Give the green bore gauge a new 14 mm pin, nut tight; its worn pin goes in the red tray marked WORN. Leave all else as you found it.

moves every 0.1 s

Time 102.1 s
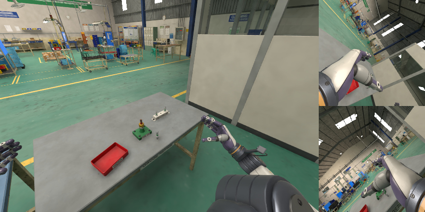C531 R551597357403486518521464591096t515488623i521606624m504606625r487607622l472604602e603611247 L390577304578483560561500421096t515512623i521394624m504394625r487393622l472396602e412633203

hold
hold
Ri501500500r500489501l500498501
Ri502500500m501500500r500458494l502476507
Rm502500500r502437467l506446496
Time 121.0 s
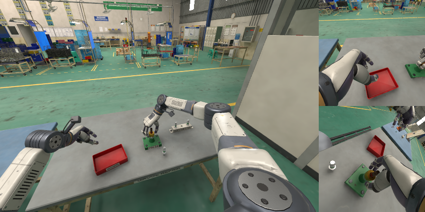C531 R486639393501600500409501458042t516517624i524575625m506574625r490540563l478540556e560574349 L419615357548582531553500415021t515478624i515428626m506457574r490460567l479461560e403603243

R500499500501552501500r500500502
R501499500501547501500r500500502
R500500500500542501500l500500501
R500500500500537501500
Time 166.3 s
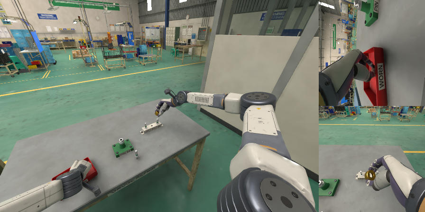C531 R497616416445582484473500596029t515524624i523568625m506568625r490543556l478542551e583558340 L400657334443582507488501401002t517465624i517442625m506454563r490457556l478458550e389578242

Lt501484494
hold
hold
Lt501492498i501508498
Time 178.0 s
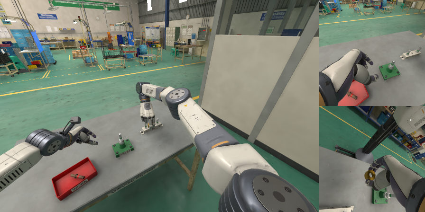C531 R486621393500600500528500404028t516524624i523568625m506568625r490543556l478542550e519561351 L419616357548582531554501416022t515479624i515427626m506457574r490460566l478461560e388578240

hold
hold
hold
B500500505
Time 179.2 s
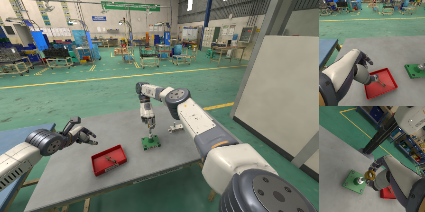C531 R486621393500600500529500404028t516524624i523568625m506568625r490543556l478542550e519561351 L419616357548582532554501416022t515479624i515427626m506457574r490460566l478461560e388578240

hold
hold
hold
hold
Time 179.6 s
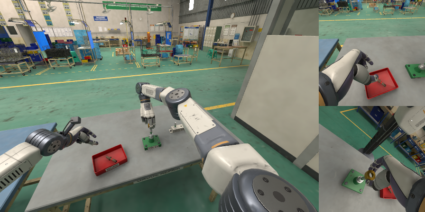C531 R486622393500600500529500404028t516524624i523568625m506568625r490543556l478542550e518561351 L419616357548582531554501416022t515479624i515427626m506457574r490460566l478461560e388578240

hold
Rm500490497
hold
hold
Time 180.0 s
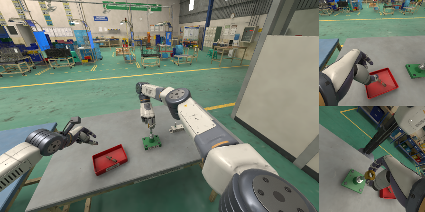C531 R486621393500600500529500404029t516525624i523568625m506568625r490543556l478542550e519561351 L419616357548582531554501416022t515479624i515427626m506457574r490460566l478461560e388578240

R500505501
R500510501
R499514500
R500515500
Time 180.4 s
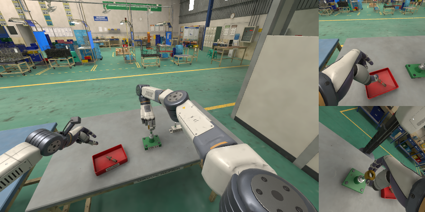C531 R486626393500600500529500404029t516525624i523568625m506568625r490543556l478542550e517563351 L419616357548582531554501416022t515479624i515427626m506457574r490460566l478461560e388578240

R500516500
R500517500
R500519500
R500521500
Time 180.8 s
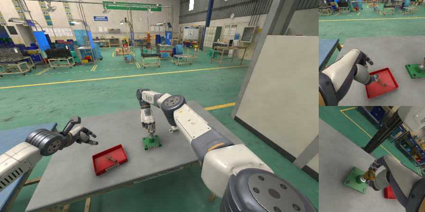C531 R486633393500600500529500404029t516525624i523568625m506568625r490543556l478542550e515567350 L419616357548582531554501416022t515479624i515427626m506457574r490460566l478461560e388578240

R500518500
R500513500
R499509500
R500508500
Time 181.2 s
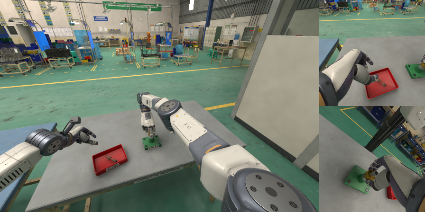C531 R486638393500600500529500404029t516524624i523568625m506568625r490543556l478542550e512572348 L419616357548582531554501416022t515479624i515427626m506457574r490460566l478461560e388578240

hold
R500502499
hold
hold
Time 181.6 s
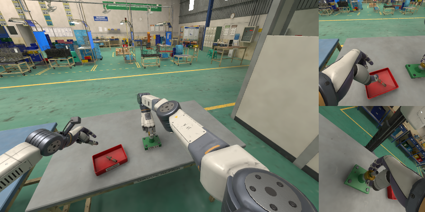C531 R486638393500600500529500404028t516524624i523568625m506567625r490543556l478542550e511573348 L419616357548582531554501416022t515479624i515427626m506457574r490460566l478461560e388578240

R500502499500504500500
R500502499500510500500
R500502499500518500500
R500502500500527500500
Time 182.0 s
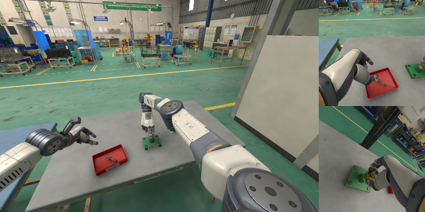C531 R486638393500600500512500401028t516524624i523567625m506567625r490543556l478542550e513573349 L419616357548582531554501416022t515479624i515427626m506457574r490460566l478461560e388578240

R500502500500541500500e545493511
R500502500500554500500
R501502500500561501500e580486509
R501502500500563501500
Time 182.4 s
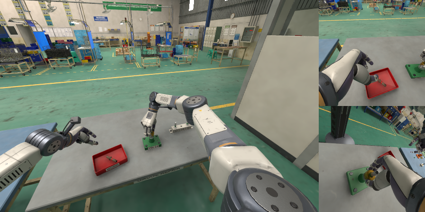C531 R485639394501600501444501417028t516524624i523568625m506568625r490543556l478542550e535569353 L419615357548582532554501416022t515479624i515427626m506457574r490460566l478461560e388578240

R501502499500564501500
R500502500500562501500e571487487
R500502500500557502500
R500502500500551502500
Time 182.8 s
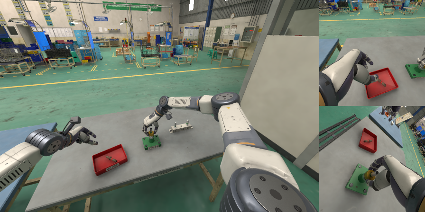C531 R485639394501600501401501483028t515524624i523568625m506568625r490543556l478542550e562564350 L419615357548582531554501416022t515479624i515427626m506457574r490460566l478461560e388578241

R500502499500546501500e531485490
R500502499500538501500
R500502499500532501500
R500502499499528501500
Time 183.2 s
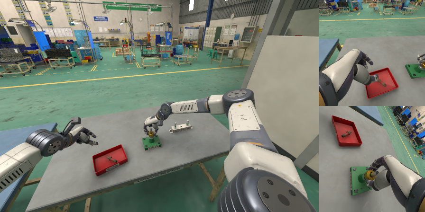C531 R486639394500600501405500533028t515524624i523568625m506568625r490543556l478542550e571559347 L419616357548582531554501416022t515479624i515427626m506457574r490460566l478461560e388578240

R500502499499528500500
R500502499499528500500e502496499
R500502499500529500500
R501502499500529500500
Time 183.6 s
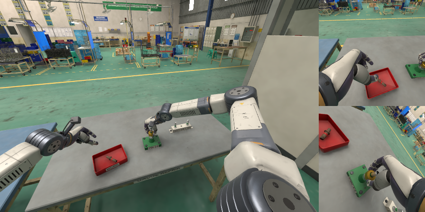C531 R486639393500600500424500566028t514525624i523568625m506568625r490543556l478542550e572556346 L419615357548582531554501416022t515479624i515427626m506457574r490460566l478461560e388578240

R500502500500530500500
R500502500500534500500
R500502499500541500500
R500502500500548500500e474501510
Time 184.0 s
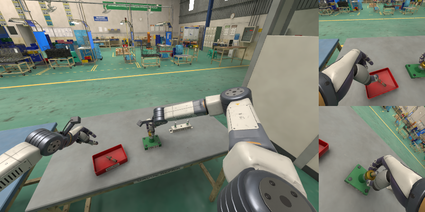C531 R485639393500600500465500594028t514525624i523568625m506569625r490543556l478542550e569557347 L419615357548582531554501416022t515479624i515427626m506457574r490460566l478461560e388578240

R500502500500555500500
R500502500500560500500t505526492m499488496
R500502500499562499500e447503512
R501502500499563499500
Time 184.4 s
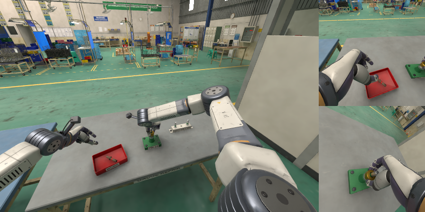C531 R486638394499600500543500590028t515525624i523568625m506568625r490543556l478542550e553558352 L419615357548582531554501416022t515479624i515427626m506457574r490460566l478461560e388578241

R500502499499564499500
R500502499500564499500e449512502
R500502499499563500500
R500502499499561500500
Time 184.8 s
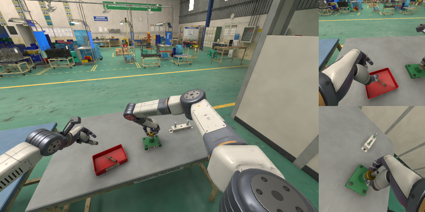C531 R486639394499600501596501526028t515525624i523568625m506568625r490543556l478542550e533563353 L419616357548582531554501416022t515479624i515427626m506457574r490460566l478461560e388578240

R500502499499550500500
R500502498499537499500
R500502498499520500500
hold
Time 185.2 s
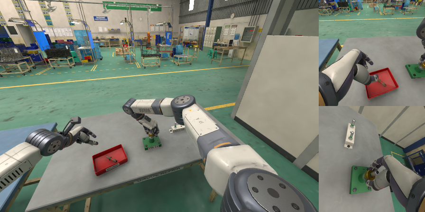C531 R486639393500600500599500484028t516524624i523568625m506568625r490543556l478542550e524568352 L419616357548582531554501416022t515479624i515427626m506457574r490460566l478461560e388578240

hold
hold
R500502500t501514497i499494499m500495499
R500502500500497500500t499500500i500499500m500500501e499497501
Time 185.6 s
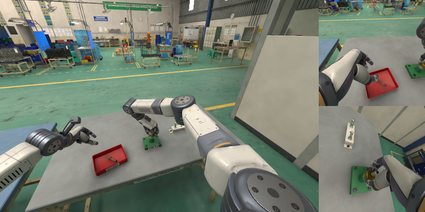C531 R486639394500600500599500483029t516524624i523568625m506568625r490543556l478542550e524568352 L419616357548582531554501416022t515479624i515427626m506457574r490460566l478461560e388578240

R500502500500488500500t500498500i500502500m500502500e504494502
R500502500500476500500t500496500i500504500m500504500
R500501500500460500500t500495500i500506500m500506499r500499502l500499501
R500499500500446500500t499496500i500505500m500505500r500496504l501498505e533484504
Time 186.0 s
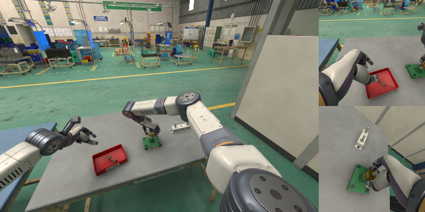C531 R486639393500600500597500523040t516519625i523574625m506573625r490542557l478541551e529565352 L419615357548582531554501416022t515479624i515427626m506457574r490460566l478461560e388578240

R501499499500439500500t499498500i500502500m501503500r500499505l500499504
R501499499500438500500t499500500r500499503l501498504
R500500499500438500500r500501504l501499504e550488496
R500500500500438500500l501499504
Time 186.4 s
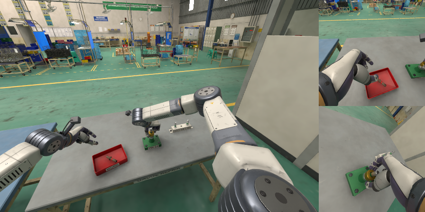C531 R486639393500600500546500589042t515518625i523575625m507575625r490541562l479539557e546559353 L419615357548582531554501416022t515479624i515427626m506457574r490460566l478461560e388577240

R500500500500438500500r500501503e552492490
R500499500500438501500r500500502
R500499500500442501500
R501500500501447501500r500499501e535497487
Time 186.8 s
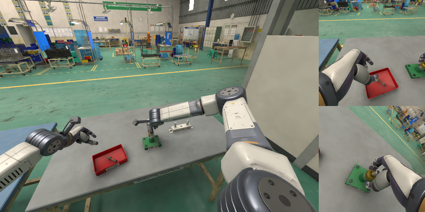C531 R485639393501600500466501594042t515518625i523575625m507575625r490541565l479539559e565557349 L419615357548582531554501416022t515479624i515427626m506457574r490460566l478461560e388578240

R501500501500454501500r500499501
R500499502500463501500
R500499502500470501500e506495497
R501500502500472501500
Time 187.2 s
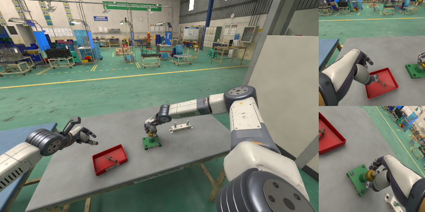C531 R486639393501600500424501566042t515518625i523575625m507575625r490540566l479539559e572556346 L419616357548582531554501416022t515479624i515427626m506457574r490460566l478461560e388578240

R501500502500473501500e503505499
R501500502500472500500e504516499
R500500501500471500500
R500500501500470500500e499521501 Le501501500
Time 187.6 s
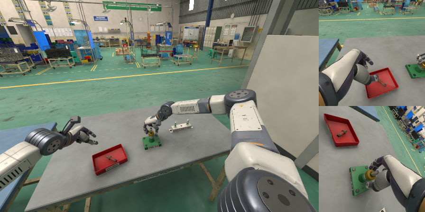C531 R486638393501600500405501532042t515518625i523575625m507575625r490540566l479539559e572559346 L419615357548582531554501416022t515479624i515427626m506457574r490460566l478461560e388577240

R499499500500470501500e494523502
R500500499500464500500e487527504
R500500500501455500500e476528507
R500501500500448500500
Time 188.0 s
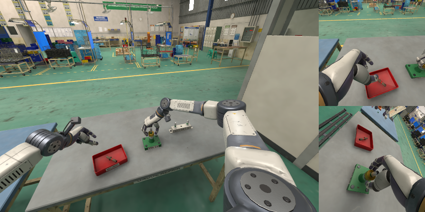C531 R486639394500600500402501479042t515518625i523575625m507575625r490540566l479539559e567570347 L419616357548582531554501416022t515479624i515427626m506457574r490460566l478461560e388579240

R499501501500443500500
R499500500500439500500
R499499500500437500500e421504510
R499499500500437499500
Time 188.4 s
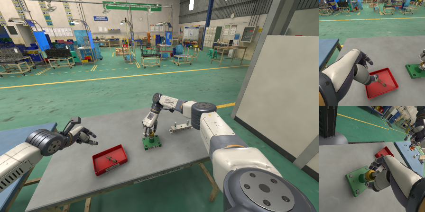C531 R486640393499600500449499414042t515518625i523575625m507575625r490540566l479539559e543575352 L419616357548582531554501416022t515479624i515427626m506457574r490460566l478461560e388578240

R499498501501437499500
R499498500501441498500
R499497500501453498500
R500497500501468498500
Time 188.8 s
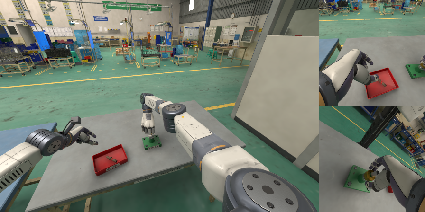C531 R486640393498600499513499401042t515518625i523575625m507575625r490540566l479539559e515575348 L419616357548582531554501416022t515479624i515427626m506457574r490460566l478461560e388578240

R501497502501484498500
hold
R500500501501499499500
hold
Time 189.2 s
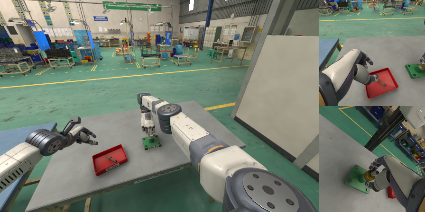C531 R486639393500600500527500404042t515518625i523575625m507575625r490540566l479539559e510575347 L419616357548582531554501416022t515479624i515427626m506457574r490460566l478461560e388578240

hold
Rt500504500i500497500m500496500
Rt500506500i500496500m500495500
Ri500496500m500495500
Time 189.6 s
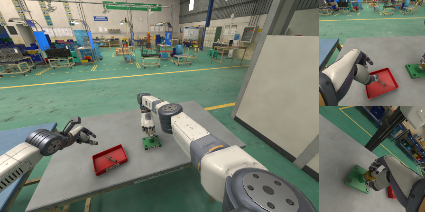C531 R486639393500600500527500404035t515522625i523572625m507571625r490540566l479539559e511575347 L419616357548582531554501416022t515479624i515427626m506457574r490460566l478461560e388578240

R500500500500501500500t499500500i500496500m500495500
R501500500500502500500t500499500i500496500m500495500
R501500500500504500500i500495500m500499500
R500500500500513500500t500508499i500499500m500498499
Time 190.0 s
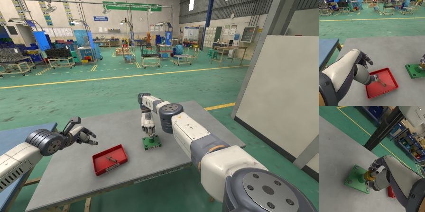C531 R486639393500600500523500403033t515521625i524568626m507568626r490540566l479539559e511575348 L419616357548582531554501416022t515479624i515427626m506457574r490460566l478461560e388578240

R500500501500524500500t501518496i499495498m499493497r500500498l500501498
R500501501500540500500t502520495i499493498m499491497r500500497l501500497e545496511
R501500501500554500500t503519495i499491498m500490497r500500497l501500497
R502500500500561501500t503520494i499489497m500489496r500500497l501500497
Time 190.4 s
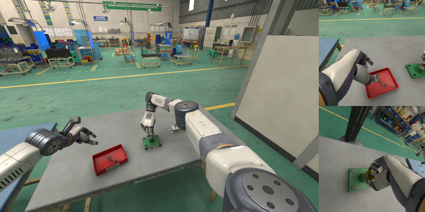C531 R486639394501600501466501406029t514524624i524568625m506568625r490540563l479539556e527574351 L419616357548582531554501416022t515479624i515427626m506457574r490460566l478461560e388578240

R502499500500563501500t503523493i498488496m500488495r500500497
R501499500500564501500t504524492r500500497l500500498e584493492
R501499500500563501500t504524493i498488497r500500497l500500498
R501499499500558502500l500501498
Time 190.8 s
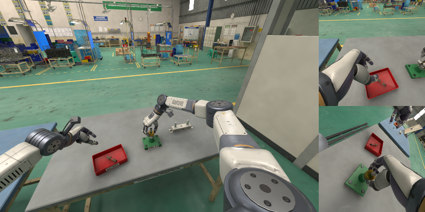C531 R486639394501600500407501464028t514525624i524568625m506568625r490540559l479539553e558572350 L419615357548582531554501416022t515479624i515427626m506457574r490460566l478461560e388578240

R501499499501553502500e548484486
R501499499501547501500t504524493r500501498l500501499
R500499499500540501500
R500499499500536501500
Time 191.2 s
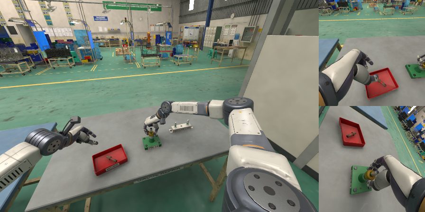C531 R486639394501600499403501525028t514525624i524568625m506568625r491541557l479540552e572566346 L419615357548582531554501416022t515479624i515427626m506457574r490460566l478461560e388578240

R500499499501534500500t505524493r499501499l500501499
R500499499501533500500
R500499498500533500500e501492500
R500499498500533500500r500502499l500501500
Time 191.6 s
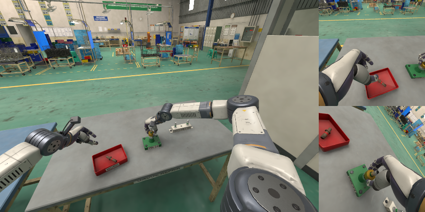C531 R486639393500600499424501565028t515525624i524569625m506568625r490542556l478541551e575564344 L419616357548582531554501416022t515479624i515427626m506457574r490460566l478461560e388578240

R499499499501533500500
R499499499501538500500
R499499499501544500500
R499500499500551499500e471503512
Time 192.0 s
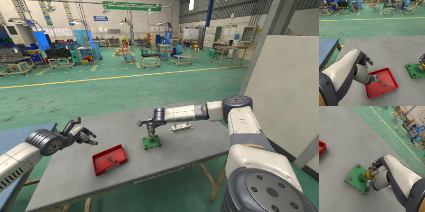C531 R486639393499600499469500595028t515525624i524569625m506568625r490543556l478542551e571565346 L419616357548582531554501416022t515479624i515427626m506457574r490460566l478461560e388578240

R499499500500556499500
R499499500500560499500
R499499500501563499500e446508513
R499499500500563499500
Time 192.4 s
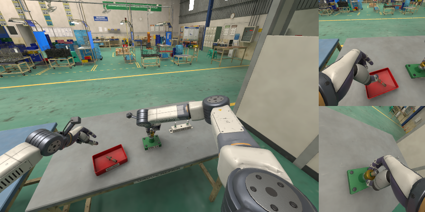C531 R486639393499600500549501587028t515525624i524569625m506567625r490543556l478542551e555567351 L419616357548582531554501416022t515479624i515427626m506457574r490460566l478461560e388578240

R499499501500563499500
R499499501500563499500e445512503
R499499501500563498500
R499499501499558499500
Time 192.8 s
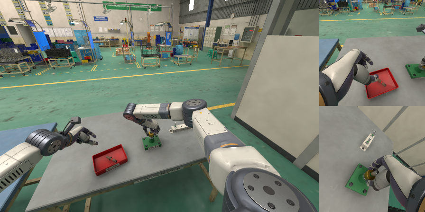C531 R486639393499600501598500521028t514525624i524568625m506568625r490543556l478542551e535572352 L419616357548582531554501416022t515479624i515427626m506457574r490460566l478461560e388578240

R500499500499547499500
R500499500500532499500
R500499500500516499500
hold
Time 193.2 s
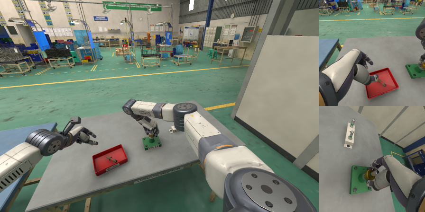C531 R486639393500600500598500483028t515525624i524568625m506567625r490543556l478542551e525576351 L419616357548582531554501416022t515479624i515427626m506457574r490460566l478461560e388578240

hold
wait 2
Rt503515496i499492498m500493498
R501499501500497500500t500503500i500499500m500499500
R501499501500488500500t500498500i500502500m500502500
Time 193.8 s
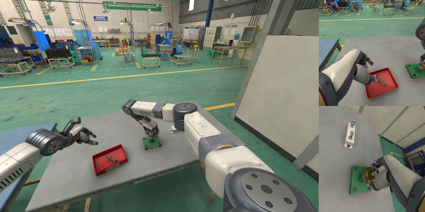C531 R486639393500600500599500484030t515524624i524569625m506568625r490543556l478542551e525576351 L419616357548582531554501416022t515479624i515427626m506457574r490460566l478461560e388578240

R500500501500476500500t500497500i500504500m500504500e515492503
R500500501500460500500t500495500i500506500m500506500r500499501l500499501
R500500500500446500500i500504500m500505500r500499502l500500503
R500500499500439500500t500498500r500498506l500499504e546486502
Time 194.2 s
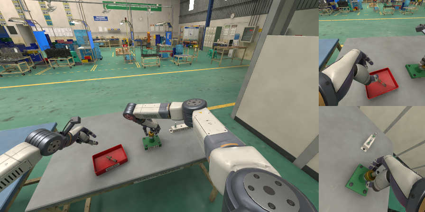C531 R486639394500600500594500534041t514519625i524574625m506574625r490542557l478542552e535572352 L419616357548582531554501416022t515479624i515427626m506457574r490460566l478461560e388578240

R501500499500438500500r500499504l501498506
R500500499500437500500r500497504
R500500499500438500500r500498503l500500502e554489492
R500500500500438500500r500499503l500500502
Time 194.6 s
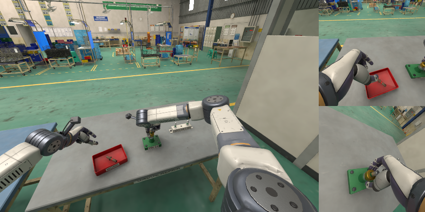C531 R486639393501600500536500593041t514518625i524575625m506575625r490539563l478540558e554567351 L419615357548582531554501416022t515479624i515427626m506457574r490460566l478461560e388578240

R500499500500438501500
R500500500500442501500r500500502
R501500500500447501500r500501501l501499501e532491488
R501500501500453501500r500501501
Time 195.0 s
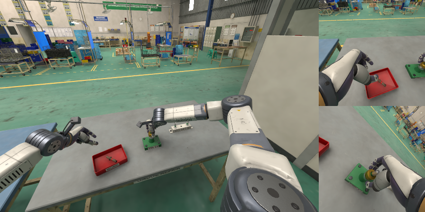C531 R486640393501600500450501586041t514518625i524575625m506575625r490540565l479539560e571565346 L419616357548582531554501416022t515479624i515427626m506457574r490460566l478461560e388579240

R500499502500461501500
R500499502500466501500
R500500502499469501500
R500500502500469501500
